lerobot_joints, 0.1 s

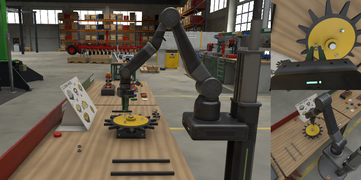R joints -2 40 94 0 46 -34, 525 -51 131, 0 0 -100, -59 81 0, 16. Torso joints 496. Base. Camera 491 1293 510, -2 -98 -19, -100 2 1
{"j1.pos": -1.8, "j2.pos": 39.5, "j3.pos": 94.2, "j4.pos": -0.2, "j5.pos": 46.0, "j6.pos": -34.5, "grip.pos": 14, "t1.pos": 495.6, "forward.pos": 0.0, "left.pos": 0.0, "turn_left.pos": 0.0}

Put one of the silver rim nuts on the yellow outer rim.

{"j1.pos": -1.7, "j2.pos": 41.3, "j3.pos": 94.6, "j4.pos": -0.2, "j5.pos": 43.9, "j6.pos": -34.5, "grip.pos": 0, "t1.pos": 495.6, "forward.pos": 0.2, "left.pos": -0.2, "turn_left.pos": 0.0}
